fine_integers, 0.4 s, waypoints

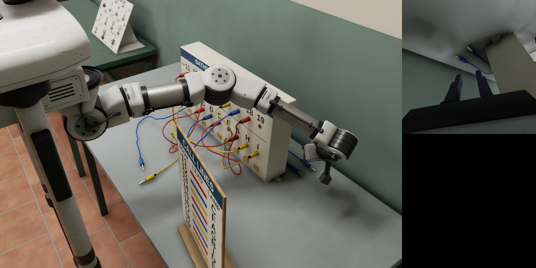R 845 -269 112, 33 57 -75, -87 50 0, 32. Base. Camera 59 -811 885, 44 66 -60, 83 -56 -2
84454,-26927,11208,-12368,21447,4720,3166,0,0,0

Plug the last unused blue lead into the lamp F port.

88069,-25781,5434,-11031,21174,4590,3166,5,2,-1
